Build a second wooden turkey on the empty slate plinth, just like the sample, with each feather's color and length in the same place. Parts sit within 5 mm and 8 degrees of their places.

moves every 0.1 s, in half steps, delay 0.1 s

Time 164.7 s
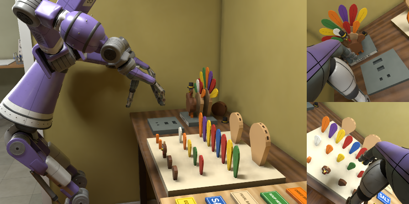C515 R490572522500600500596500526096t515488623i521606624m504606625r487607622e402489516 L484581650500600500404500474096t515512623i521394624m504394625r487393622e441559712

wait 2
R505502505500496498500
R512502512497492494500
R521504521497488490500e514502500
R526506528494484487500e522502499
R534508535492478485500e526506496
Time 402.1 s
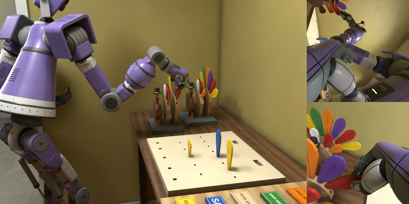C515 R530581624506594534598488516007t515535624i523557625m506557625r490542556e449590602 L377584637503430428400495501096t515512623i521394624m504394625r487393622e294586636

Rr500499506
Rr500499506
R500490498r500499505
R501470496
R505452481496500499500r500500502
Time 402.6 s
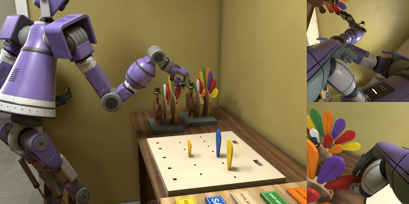C515 R530580624506594534598488516018t515530624i523563626m506563625r490540564e450590602 L377584637503430428400495501096t515512623i521394624m504394625r487393622e294586636

R512442458491500497500
R520460432486500498500e546474469
R529492413477500497500
R534514402473502496500
R535522398473502494500
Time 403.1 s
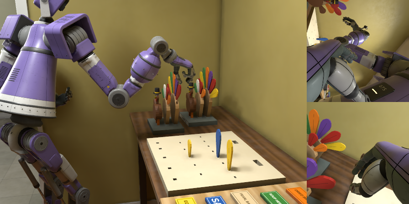C515 R535572608508597522598488517018t515530624i523563626m506563625r490540566e460585595 L377584637503430428400495501096t515512623i521394624m504394625r487393622e294586636

R533522398473502494500
R533522398473502496500
R535522398473502496500
R535522398473500494500
R536522400473500494500
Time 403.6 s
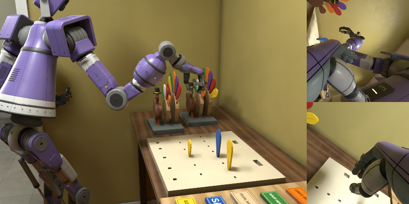C515 R544578579513599497597488519018t515530624i523563626m506563625r490540566e461582579 L377584637503431428400495501096t515512623i521394624m504394625r487393622e294586636

R534522400473502494500
R534524400473502494500
R534524400473502494500
R536524400473502494500
R534524400473502494500
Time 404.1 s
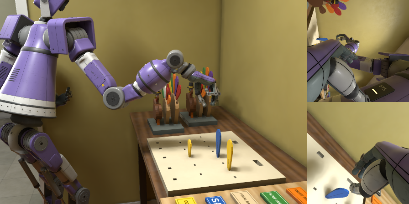C515 R553584551517595473597489521018t515530624i523563626m506563625r490540566e460579566 L377584637503431428400495501096t515512623i521394624m504394625r487393622e294586636

R533524398473502494500
R534524400473502494500
R534526402473502496500
R533530408475500496500
R526534427479500495500
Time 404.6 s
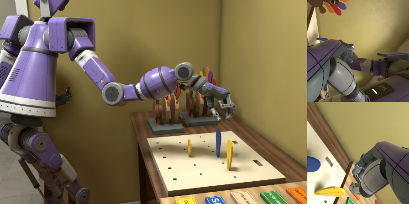C515 R562590524520585451597490522019t515530624i523563626m506563625r490540566e461573557 L377584637503431428400495501096t515512623i521394624m504394625r487393622e294586636

R514538457487500496500
R505530481
R501516496
hold
hold
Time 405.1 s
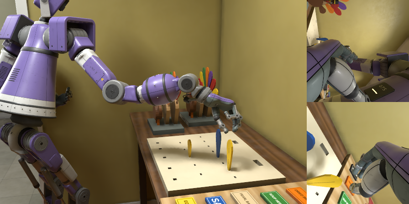C515 R565597515522580445597490523019t515530624i523563626m506563625r490540566e462570554 L377584637503431428400495501096t515512623i521394624m504394625r487393622e294586636

hold
hold
R500516500
R500532500e500508512
R500542500
R500544500t500502500i501497500m500498500
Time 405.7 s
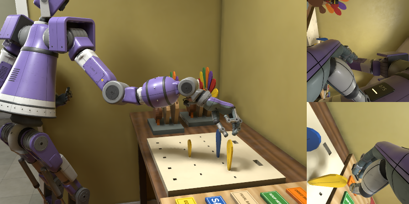C515 R565601515522581445597490523019t515530624i523563626m506563625r490540566e462571555 L377584637503431428400495501096t515512623i521394624m504394625r487393622e294586636

R500542500498502500500t500504500i501495500m500495500
R500536500t500504500i500494500
R500520502500500500500t500504500i500494500m500495500
Rt500504500i500494500m500495500
R500500500t500504500i500494500m500495500
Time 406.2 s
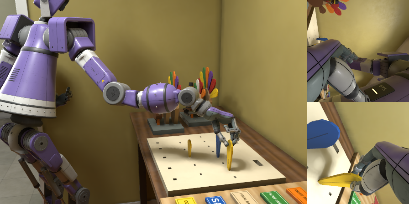C515 R565609515521580444597490522007t515534624i524556626m506558625r490540566e462573557 L377584637503430428400495501096t515512623i521394624m504394625r487393622e294586636

Rt500504500i500495499m500495500
Rt500501500i499498499m500499500
Rt501506498i499497498m500498498
R500498500t501511496i498495498m500497497r500500497
R500482500t501514495i498493498m500495497
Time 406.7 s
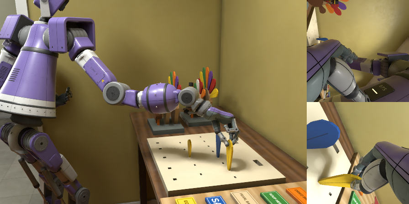C515 R565609515521580444597490522003t515536624i524553625m506554625r490540566e462572557 L377584637503430428400495501096t515512623i521394624m504394625r487393622e294586636

R498460502t501512496r500500497
R492444511504500501500i498492497r500500497
R484442529510500502500m499494498
R470452555521500503500r500500497
R457466579529500506500
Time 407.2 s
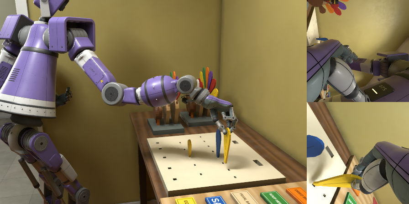C515 R563598520520583449597490522001t515537624i523553626m506554625r490540561e461573556 L377584636503431428400495501096t515512623i521394624m504394625r487393622e294586636

R453472590533500505500t502512496i499493498r500501497
R453474592535500507500
R453476594535500507500e491526538
R458480595535498507500r500501498
R460482597537498507500
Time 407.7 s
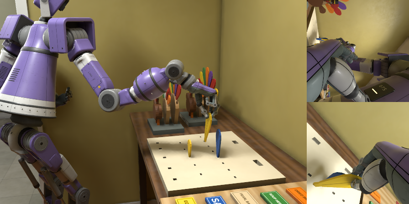C515 R550591545516596476597488519001t515537624i524552626m506554625r490541557e456580563 L377584636503430428400495501096t515512623i521394624m504394625r487393622e294586636

R462482599538500509500
R463484603538500509500
R466488600537500507500
R469490604537500507500
R471490601537500507500
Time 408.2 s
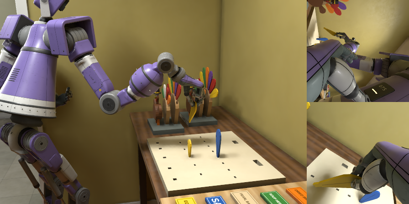C515 R540587572511599508598488515001t515537624i524552626m506554625r490542556e455586575 L377584637503430428400495501096t515512623i521394624m504394625r487393622e294586636

R473492603538498509500e494512568
R475496603537498507500e493512572
R480500598535500507500e488510567
R483506589531500505500e483510561
R489514564521500503500
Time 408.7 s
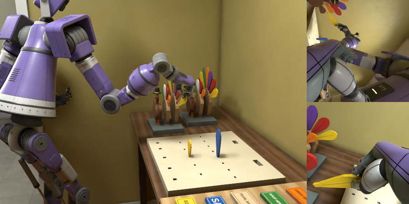C515 R534586600505591540599489512001t515537624i524552626m506554625r490542556e452589592 L377584637503430428400495501096t515512623i521394624m504394625r487393622e294586636

R494524539510500502500
R496518517
hold
hold
hold
R502500500502502502500
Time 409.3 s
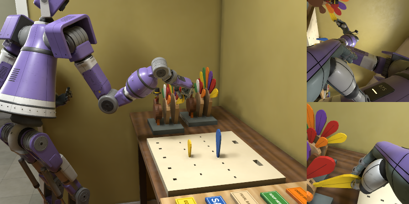C515 R532589607504588546599489511001t515537624i524552626m506554625r490542556e448591599 L377584637503431428400495501096t515512623i521394624m504394625r487393622e294586636

R502502500505506505500
R500502502505506505500
R499504504505506505500
R499506508
R499506510
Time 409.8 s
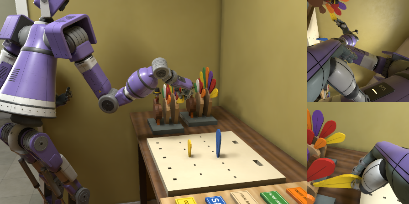C515 R532590608503587550600493506001t515537624i524552626m506554625r490542556e449591600 L377584637503430428400495501096t515512623i521394624m504394625r487393622e294586636

R498506512
R498504510
R499502506
hold
hold
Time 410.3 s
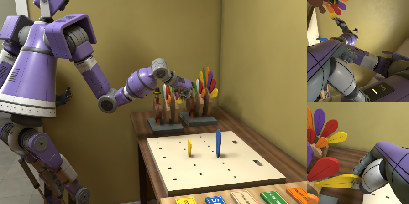C515 R532591611503587550600493506001t515537624i524552626m506554625r490542556e447591602 L377584637503430428400495501096t515512623i521394624m504394625r487393622e294586636

hold
R499504508
R496508517
R497508519
R496508517t501509497i498495498m500496498r500501500
Rt500503499i499498499m500499499
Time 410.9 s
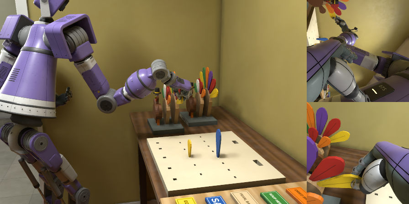C515 R532592614503587550600493506001t515537624i524552626m506554625r490542556e446592603 L377584637503430428400495501096t515512623i521394624m504394625r487393622e294586636

Rt500499500i500501500m500501500r500499500
Rt500499500i500501500m500502500r500499500
Rt500499500i500502500m500502500
Rt500498500i500503500m500502500
Rt500495500i500507500m500506500r500500502
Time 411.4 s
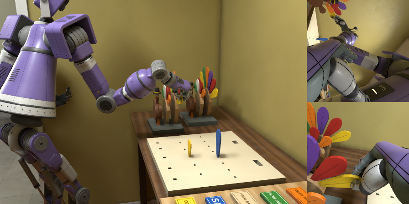C515 R531593614503587550600493506006t515535624i524554626m506556625r490542556e445592604 L377584637503430428400495501096t515512623i521394624m504394625r487393622e294586636

Rt500494500i500510500m500507500r500499505
Rt500497500r500499507
Ri500504499
R500496500r500499505
R501484496
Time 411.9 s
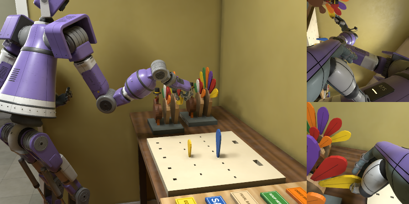C515 R531593614503587550600493506019t515530624i524564625m506563625r490541563e445592604 L377584637503430428400495501096t515512623i521394624m504394625r487393622e294586636

R501470492e515494480
R500450484e525492464
R494434475t500497500i500503500m500503500
R480432463t500491500i500508500m500509500
R468436450t500486500i500513500m500514500r500500501
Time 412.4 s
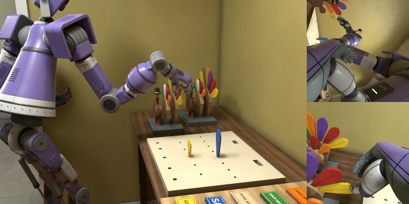C515 R531581610503587550600493506022t515528624i524566625m506565625r490540565e450590598 L377584636503430428400495501096t515512623i521394624m504394625r487393622e294586636

R463448445t500488500i500512500m500512500e516492447
R466456448e507494428
R474466461m500503500e502494431
R480476473e500494443
R490490487e500498470
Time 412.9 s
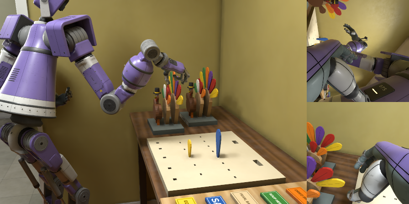C515 R522569598503587549600493506049t515515624i524579625m507579625r490540566e454588584 L377584636503431428400495501096t515512623i521394624m504394625r487393622e294586636

hold
R500500500
hold
R500500500498500500500
hold
hold
